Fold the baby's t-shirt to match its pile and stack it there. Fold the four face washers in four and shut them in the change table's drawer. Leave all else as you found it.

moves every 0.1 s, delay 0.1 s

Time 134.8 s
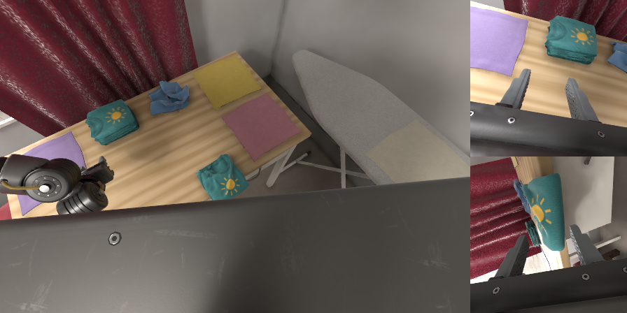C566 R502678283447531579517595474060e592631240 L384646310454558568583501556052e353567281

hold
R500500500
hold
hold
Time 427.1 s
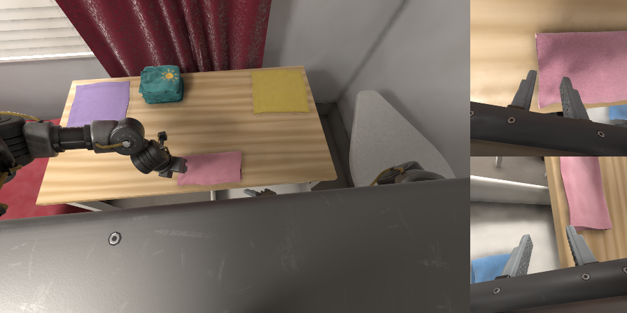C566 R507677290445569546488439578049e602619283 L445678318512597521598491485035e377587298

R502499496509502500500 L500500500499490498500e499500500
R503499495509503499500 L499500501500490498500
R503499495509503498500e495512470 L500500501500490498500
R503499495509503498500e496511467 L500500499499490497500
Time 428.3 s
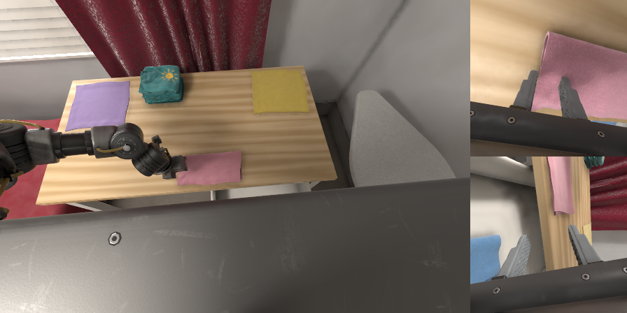C566 R512674281466543584484410540055e592631236 L445681319513597522598484510032e377590295

hold
hold
L500500500
hold
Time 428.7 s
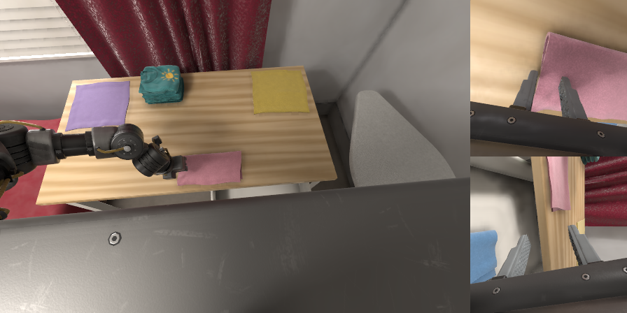C566 R513674280470541586483409537055e590631232 L445682319513597522598484510032e377590295

hold
hold
L500503500
L501505500
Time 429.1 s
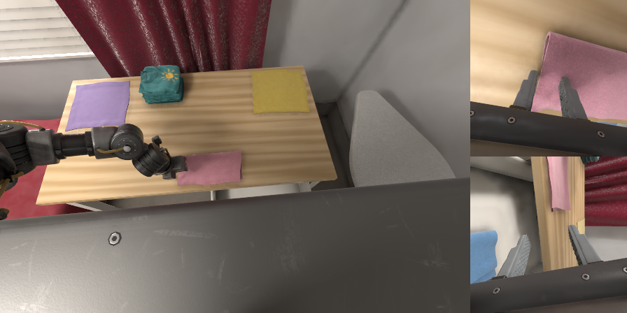C566 R513674280470541586483409537055e590631232 L445682319513597522598484510032e377590295

L501507500
L500507500
L499507500
L500506500
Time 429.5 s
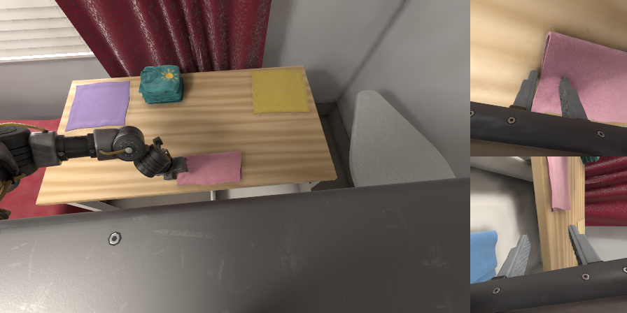C566 R513674280470541586483409537055e590631232 L445684319513597522598484510032e377591294

hold
L500503500500500500496
L501503500500500499500
L502503500500500498491
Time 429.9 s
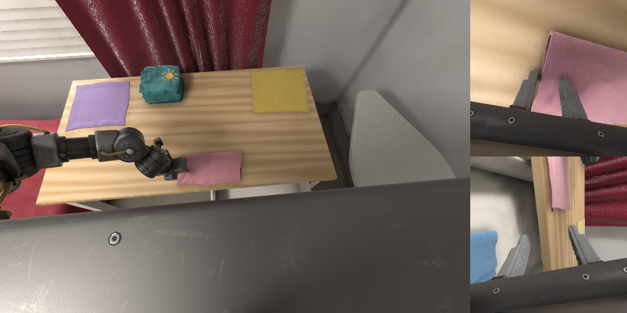C566 R513674280470541586483409537055e590631233 L444685319513597522598485510032e377592294

L503503500500500496500
L504502501500500496495
L505502501500500495500
L505502501501500495495
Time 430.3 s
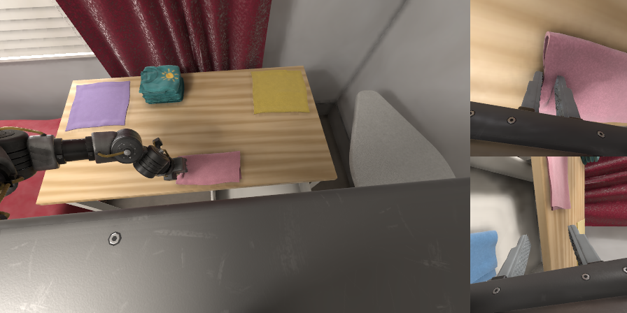C566 R513674280470541586483409537055e590631233 L445685319516596522598481510019e376592293

L506503500501500493500
L504502500501500493496
L505503500500501492500
L505502500500501493496
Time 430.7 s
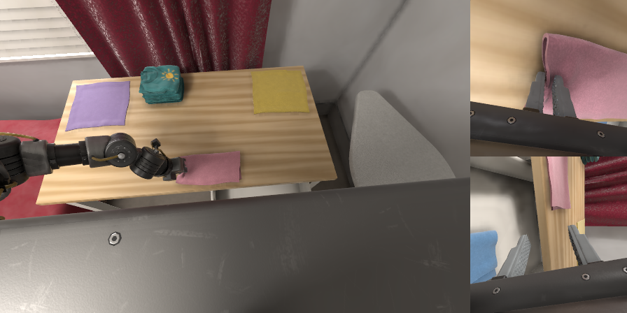C566 R513674280470541586483409537055e590631233 L446685319524594524596473510012e373592289

L506502501500500495500
L506502501500500498495
L507502501500500499495
L505501500
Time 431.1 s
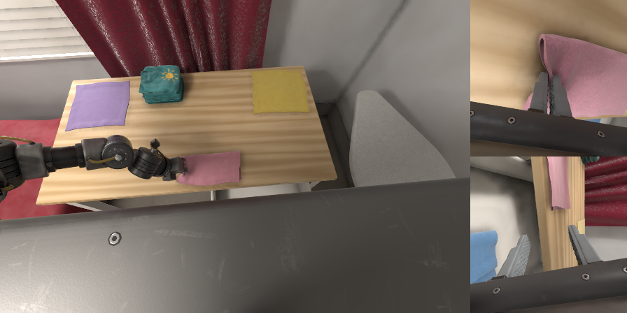C566 R513674280470541586483409537055e590631232 L447685319529593523594468509005e371592287

hold
L502501500
L501499500e500497503
L501496500
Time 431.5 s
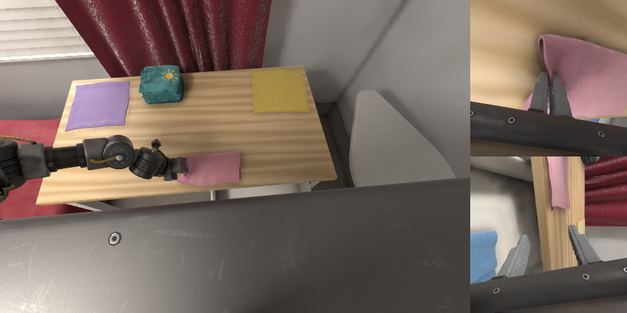C566 R513674280470541586483409537055e590631232 L448685319529593524594468509005e372593287

L501494500
L501493500
L500492500
L500493500
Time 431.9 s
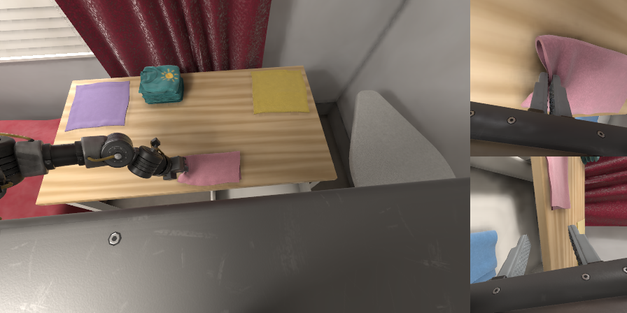C566 R513674280470541586483409537055e590631232 L448682319529593523594468509005e371591288

L500495500
hold
hold
hold
L501498500504500501500
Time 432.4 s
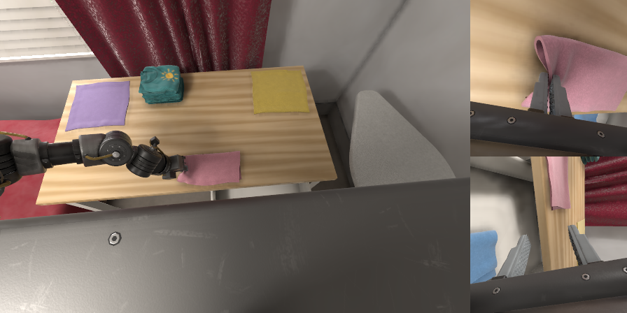C566 R513674280470541586483409537055e590631232 L448681319529593524594468509005e371590289

L502495500508500502500
L502494500510500503500
L502494500510499504500
L502494500510499504500
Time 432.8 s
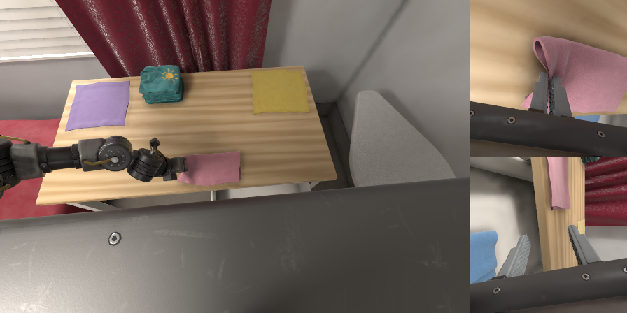C566 R513674280470541586483409537055e590631232 L449679319527591531595470507005e370591287

L503494501510500503500
hold
hold
L500499500501500500500
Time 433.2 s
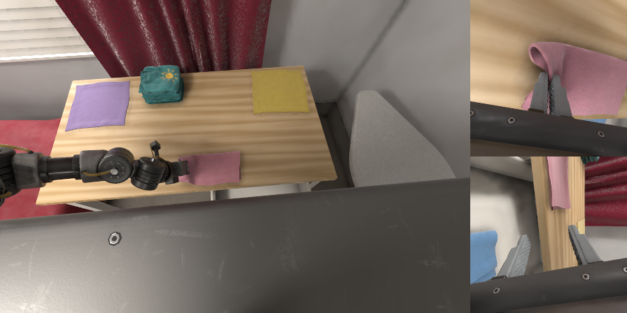C566 R513674280470541586483409537055e590631232 L450677319523588542596473504005e370594284

hold
hold
hold
Le500503497
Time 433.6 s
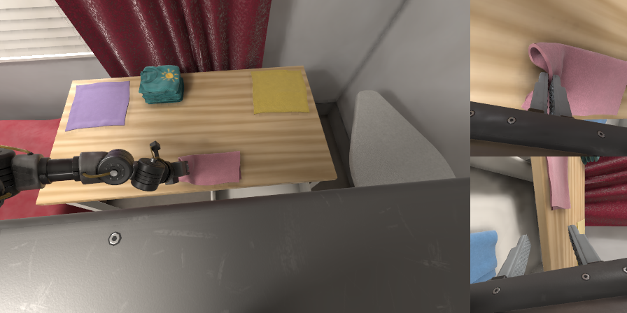C566 R513674280470541586483409537055e590631232 L450677319523588543596473504005e370594283

L501500500e499512485
Le499520474
Le500524469
Le502524468
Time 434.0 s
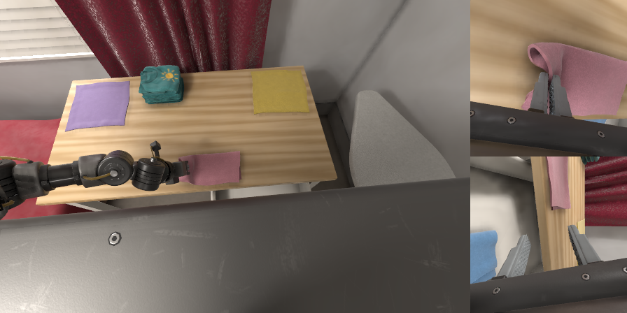C566 R513674280470541586483409537055e590631232 L450677319523588542596473504005e370598278

Le505524469
Le507524468
Le510523469
Le513523469
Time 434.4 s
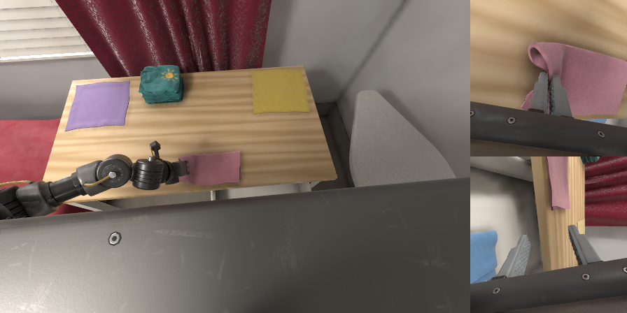C566 R513674280470541586483409537055e590631232 L450677319523588542596473504005e371608266

Le516523469
Le519523469
Le522523469
Le525523470
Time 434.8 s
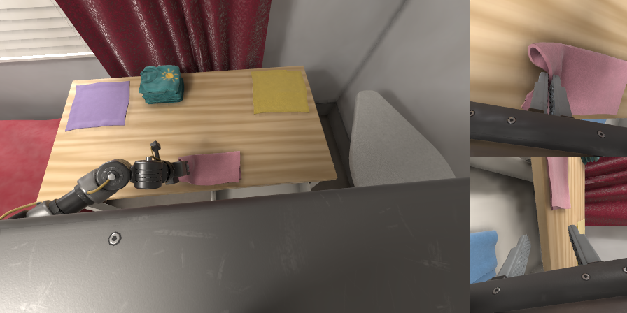C566 R513674280470541586483409537055e590631232 L450677319523588542596473503005e377617253

L500500501e529522471
Le533521472
Le536520473
Le539519475
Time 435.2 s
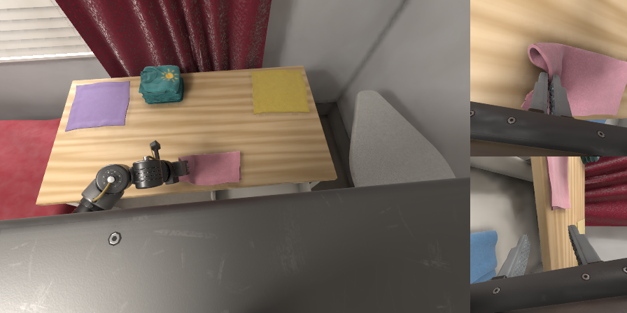C566 R513674280470541586483409537055e590631232 L450677319523588542596473503005e388626242

Le542517477
Le545515479
Le547512482
L500500500e536508487
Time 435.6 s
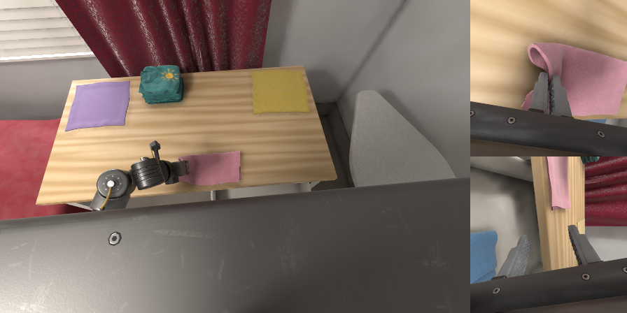C566 R513674280470541586483409537055e590631232 L450677319523587542596473503005e405633232

Le518504494
hold
hold
hold
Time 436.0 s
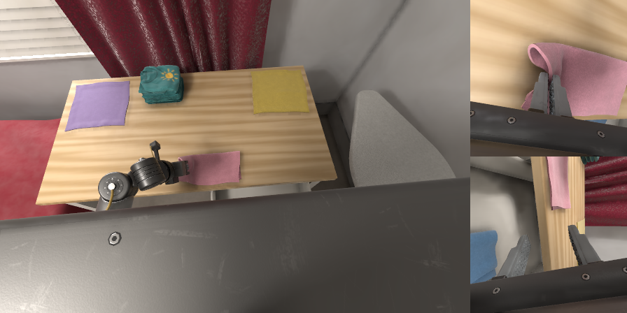C566 R513674280470541586483409537055e590631232 L450677319523588543596473504005e414635229

hold
Le506501498
Le523503495
Le538504493
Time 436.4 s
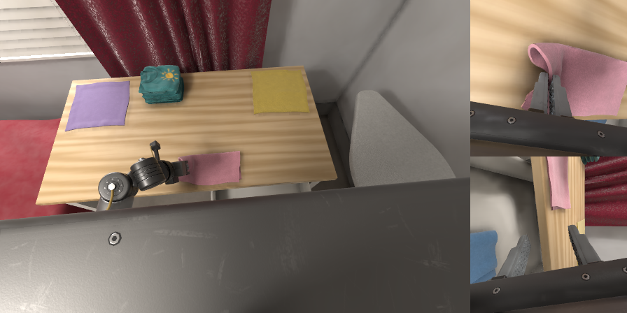C566 R513674280470541586483409537055e590631232 L450677319523587543596473504005e415635229

Le546503493
L500499500e546501495
Le546499497
Le545497499
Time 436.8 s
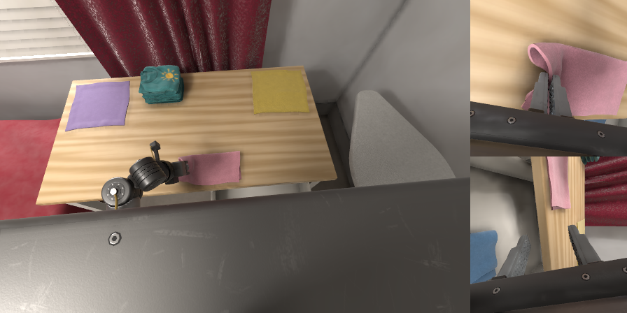C566 R513674280470541586483409537055e590631232 L450677319523587543596473503005e431636227

L501497500500499502500e533497498
L504491501499499505500e507500493
L507486501499499508500e476502491
L510485501499499508500e450503496
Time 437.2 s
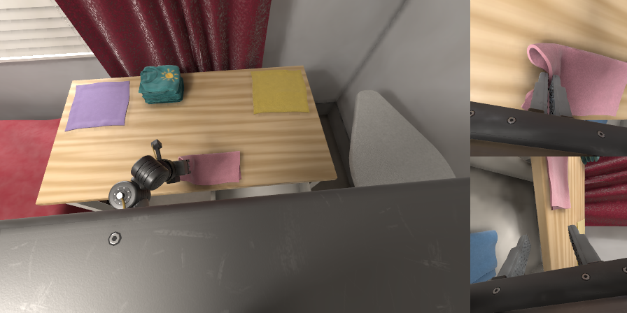C566 R513674280470541586483409537055e590631232 L451675320519589542597477504005e444636226

L512487500500498508500e437501508
L512488500500498507500e437499523
L514490500499499507500e451497533
L516490502499499508500e469495538
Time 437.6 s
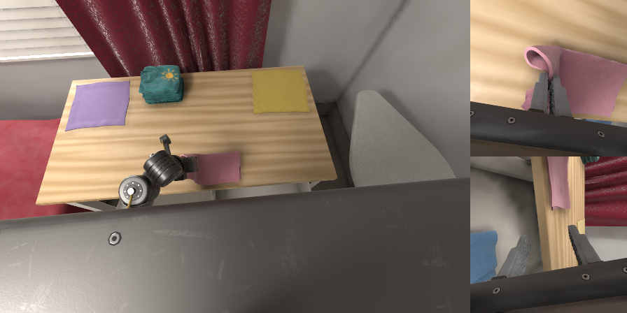C566 R513674280470541586483409537055e590631232 L456669320507590542599488507005e421636229

L520490501499498508500e485496539
L520489502499498508500e497497538
L521491502499499508500e509498533
L522491502499499508500e516498532
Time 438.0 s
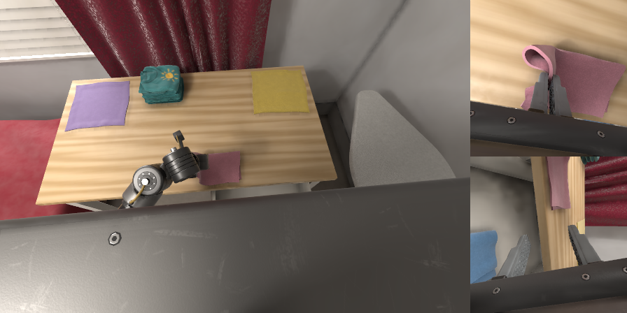C566 R513674280470541586483409537055e590631232 L463665320496591541600500510005e411634244

L521492502499498509500e519497530
L521494502499498509500e522497527
L521497502499498508500e521497525
L521500502499498507500
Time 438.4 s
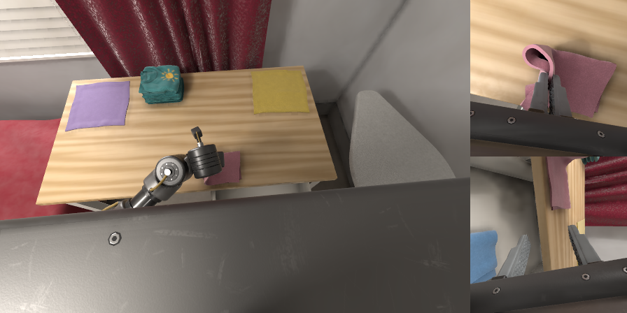C566 R513674280470541586483409537055e590631232 L471663321484590540599512512005e418633257

L520503502499499506500
L520505502499499506500
L520507502499499506500
L521508502500499506500
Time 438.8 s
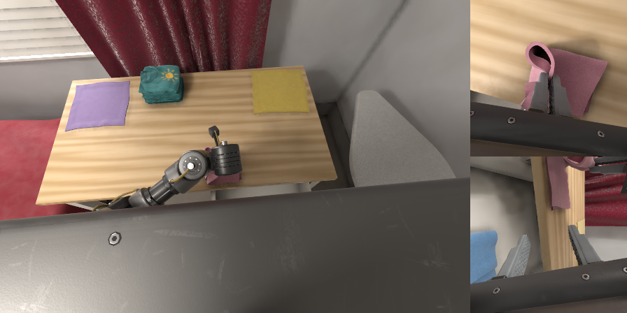C566 R513674280470541586483409537055e590631232 L480664322475589538597521514005e426631265

L520510502500499506500
L519511501499499506500
L519512501499499505500
L519515501500499504500
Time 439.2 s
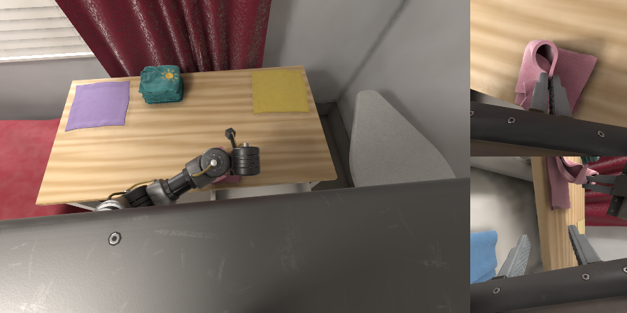C566 R513674280470541586483409537055e590631232 L487668323467587537594529515005e435629272

L517517501500499502500
L515518501500499502500
L512517501
L509514501
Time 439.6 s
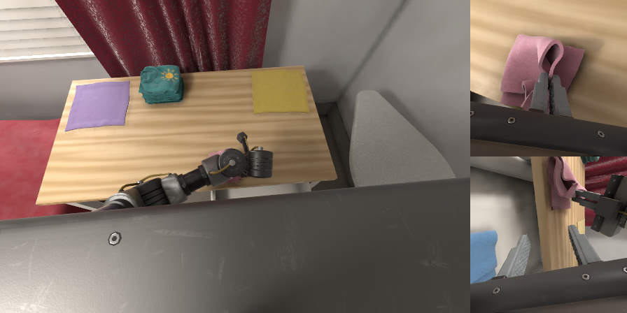C566 R513674280470541586483409537055e590631232 L494675323463585537593533517005e442626277

L507510501
L505508500
L503506500
hold
